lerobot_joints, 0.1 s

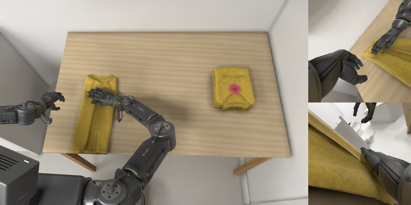R joints 61 31 -99 72 -8 20 70, 551 -15 786, 17 46 -87, 31 82 49, 25, tips 46 87 63, 23 120 81, 4 129 86, -15 122 82, -34 103 72. L joints 100 54 -122 130 27 -53 86, 478 138 924, 15 -5 -99, -94 30 -16, 26, tips 13 -20 105, 18 -59 106, 3 -58 106, -11 -59 102, -23 -61 91. Torso joints 719. Base. Camera 51 -361 1952, 40 6 -91, 6 -100 -4
{"right_j1.pos": 61.5, "right_j2.pos": 31.5, "right_j3.pos": -98.6, "right_j4.pos": 72.4, "right_j5.pos": -8.3, "right_j6.pos": 20.2, "right_j7.pos": 70.2, "right_grip.pos": 31, "right_thumb_x.pos": 46.3, "right_thumb_y.pos": 87.0, "right_thumb_z.pos": 62.6, "right_index_x.pos": 22.8, "right_index_y.pos": 120.1, "right_index_z.pos": 81.2, "right_middle_x.pos": 3.7, "right_middle_y.pos": 128.9, "right_middle_z.pos": 85.7, "right_ring_x.pos": -14.8, "right_ring_y.pos": 121.9, "right_ring_z.pos": 82.1, "right_little_x.pos": -33.8, "right_little_y.pos": 103.1, "right_little_z.pos": 71.7, "left_j1.pos": 100.1, "left_j2.pos": 53.5, "left_j3.pos": -122.2, "left_j4.pos": 129.9, "left_j5.pos": 27.4, "left_j6.pos": -52.7, "left_j7.pos": 86.3, "left_grip.pos": 32, "left_thumb_x.pos": 12.8, "left_thumb_y.pos": -19.9, "left_thumb_z.pos": 104.8, "left_index_x.pos": 17.9, "left_index_y.pos": -58.9, "left_index_z.pos": 105.6, "left_middle_x.pos": 2.9, "left_middle_y.pos": -58.4, "left_middle_z.pos": 105.7, "left_ring_x.pos": -10.7, "left_ring_y.pos": -59.1, "left_ring_z.pos": 102.2, "left_little_x.pos": -23.3, "left_little_y.pos": -60.9, "left_little_z.pos": 91.3, "t1.pos": 718.9, "forward.pos": 0.0, "left.pos": 0.0, "turn_left.pos": 0.0}

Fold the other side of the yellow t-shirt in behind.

{"right_j1.pos": 60.2, "right_j2.pos": 30.3, "right_j3.pos": -98.1, "right_j4.pos": 69.9, "right_j5.pos": -8.5, "right_j6.pos": 21.3, "right_j7.pos": 68.9, "right_grip.pos": 31, "right_thumb_x.pos": 46.3, "right_thumb_y.pos": 87.0, "right_thumb_z.pos": 62.5, "right_index_x.pos": 22.9, "right_index_y.pos": 120.1, "right_index_z.pos": 81.1, "right_middle_x.pos": 3.7, "right_middle_y.pos": 128.8, "right_middle_z.pos": 85.7, "right_ring_x.pos": -14.7, "right_ring_y.pos": 122.0, "right_ring_z.pos": 82.2, "right_little_x.pos": -33.8, "right_little_y.pos": 103.2, "right_little_z.pos": 71.6, "left_j1.pos": 98.0, "left_j2.pos": 53.1, "left_j3.pos": -121.9, "left_j4.pos": 133.2, "left_j5.pos": 25.2, "left_j6.pos": -57.4, "left_j7.pos": 89.6, "left_grip.pos": 32, "left_thumb_x.pos": 12.1, "left_thumb_y.pos": -20.0, "left_thumb_z.pos": 104.9, "left_index_x.pos": 17.9, "left_index_y.pos": -58.7, "left_index_z.pos": 105.5, "left_middle_x.pos": 2.9, "left_middle_y.pos": -58.5, "left_middle_z.pos": 105.7, "left_ring_x.pos": -10.9, "left_ring_y.pos": -59.3, "left_ring_z.pos": 102.4, "left_little_x.pos": -23.2, "left_little_y.pos": -60.9, "left_little_z.pos": 91.3, "t1.pos": 718.9, "forward.pos": 0.0, "left.pos": 0.0, "turn_left.pos": 0.0}
